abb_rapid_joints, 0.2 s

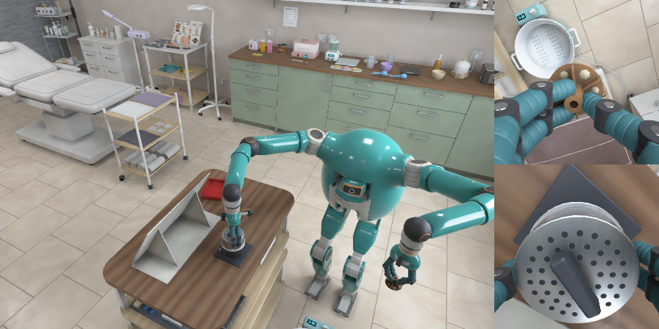R joints 105 66 -82 71 -81 85 158, 610 -316 903, 1 0 -100, 65 76 0, 85, tips 0 -52 146, 12 50 147, -12 51 147. L joints 126 80 -97 95 -69 86 112, 518 298 999, -1 0 -100, 29 96 -1, 4, tips 0 12 145, 12 -9 147, -12 -9 146. Torso joints 419. Base. Camera 1335 283 1929, -66 -48 -58, -58 81 -1
T_ROB_R: MoveAbsJ [104.9,65.5,-81.5,70.6,-81.3,84.7,158.5], vmax, fine, tool0;
T_ROB_R: g_MoveTo 85.5;
T_ROB_R: Set_thumb [0.0,-52.2,145.7];
T_ROB_R: Set_index [11.5,49.9,146.8];
T_ROB_R: Set_middle [-11.5,50.9,147.0];
T_ROB_L: MoveAbsJ [126.4,79.9,-96.8,95.1,-69.4,86.5,112.1], vmax, fine, tool0;
T_ROB_L: g_MoveTo 3.5;
T_ROB_L: Set_thumb [0.0,11.7,145.2];
T_ROB_L: Set_index [11.5,-9.1,146.8];
T_ROB_L: Set_middle [-11.5,-8.8,146.2];
Set_torso [419.3];
Set_base [0.0,0.0,0.0];

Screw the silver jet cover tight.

T_ROB_R: MoveAbsJ [104.9,65.9,-81.3,70.8,-81.2,84.4,159.9], vmax, fine, tool0;
T_ROB_R: g_MoveTo 72.6;
T_ROB_R: Set_thumb [0.0,-53.2,145.7];
T_ROB_R: Set_index [11.5,50.9,146.8];
T_ROB_R: Set_middle [-11.5,51.8,147.0];
T_ROB_L: g_MoveTo 0.0;
T_ROB_L: Set_thumb [0.0,-0.2,140.2];
T_ROB_L: Set_index [11.5,1.7,142.0];
T_ROB_L: Set_middle [-11.5,0.0,142.3];
Set_base [0.0,-0.1,0.0];
